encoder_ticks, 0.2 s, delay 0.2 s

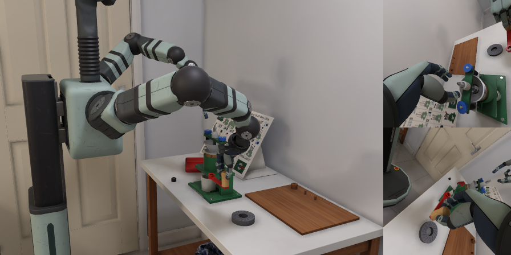R joints 138 58 28 110 32 -41 -123, 415 -250 181, 0 1 -100, -2 100 1, 19, tips 13 22 104, 20 53 105, 5 55 105, -8 36 47. L joints 134 24 62 105 43 -9 -41, 508 23 308, 1 0 -100, -78 63 0, 37, tips 13 -15 104, 20 -64 105, 5 -64 105, -8 -34 56. Torso joints 710. Base. Camera -132 -1227 609, 39 89 -24, 92 -40 0
3617,2706,2368,3297,2416,1581,653,19,13,22,104,20,53,105,5,55,105,-8,36,47,3571,2325,2750,3246,2537,1945,1585,37,13,-15,104,20,-64,105,5,-64,105,-8,-34,56,710,0,0,2048

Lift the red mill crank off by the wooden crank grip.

3436,2697,2365,3272,2317,1680,597,4,15,41,98,19,43,102,5,45,101,-8,36,47,3558,2306,2750,3237,2529,1959,1591,37,12,-15,104,20,-64,105,5,-64,105,-8,-34,56,710,0,0,2048
